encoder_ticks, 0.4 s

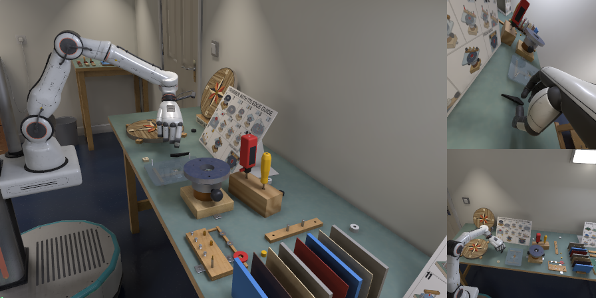R joints 8 20 98 -69 89 88, 572 -223 858, -3 -7 -100, -27 -96 7, 11, tips 25 44 155, 25 90 156, 9 61 105, -14 57 94, -30 55 85. Torso joints 360. Base. Camera 141 -1449 1434, 44 80 -41, 89 -46 4
2134,2279,3162,1267,3061,3052,11,25,44,155,25,90,156,9,61,105,-14,57,94,-30,55,85,360,0,0,2048

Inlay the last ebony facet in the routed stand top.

2150,2299,3155,1260,3042,3074,11,25,43,154,25,90,156,9,61,106,-14,58,93,-30,55,85,360,0,0,2048
